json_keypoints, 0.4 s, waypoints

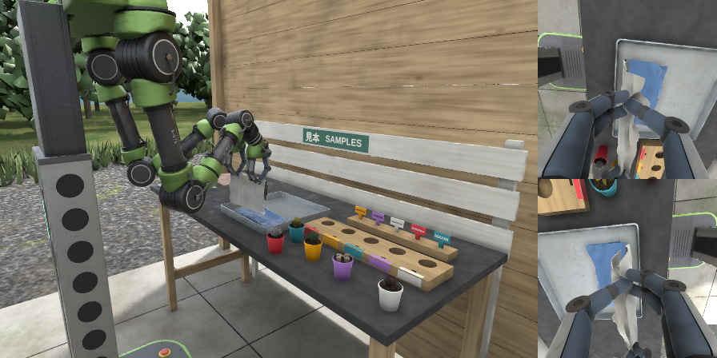R 496 -81 993, 3 0 -100, -100 -1 -3, 0, tips 0 -5 141, 12 6 144, -12 7 144. L 496 81 992, 2 0 -100, 100 1 2, 0, tips 0 6 142, 12 -5 144, -12 -5 144. Base. Camera -211 -1118 1320, 57 78 -25, 81 -59 -1
{"right": {"points": [493.4, -80.9, 1112.8, 506.5, -80.6, 993.1, 486.5, -80.7, 992.6], "thumb": [0.0, -5.2, 141.4], "index": [11.5, 6.2, 144.3], "middle": [-11.5, 6.6, 144.4]}, "left": {"points": [493.3, 80.1, 1112.2, 506.2, 80.6, 992.5, 486.2, 80.5, 992.0], "thumb": [0.0, 5.8, 141.6], "index": [11.5, -5.2, 143.7], "middle": [-11.5, -5.2, 143.6]}, "base": [0.0, 0.0, 0.000]}

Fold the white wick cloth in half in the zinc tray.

{"right": {"points": [450.4, -80.8, 1112.9, 462.0, -80.3, 993.0, 442.0, -80.4, 992.8], "thumb": [0.0, 15.5, 128.9], "index": [11.5, -11.2, 135.1], "middle": [-11.5, -11.2, 135.3]}, "left": {"points": [450.0, 80.3, 1112.6, 461.6, 80.7, 992.8, 441.6, 80.5, 992.5], "thumb": [0.0, -14.8, 128.7], "index": [11.5, 11.0, 135.5], "middle": [-11.5, 11.4, 134.8]}, "base": [0.0, 0.1, 0.000]}
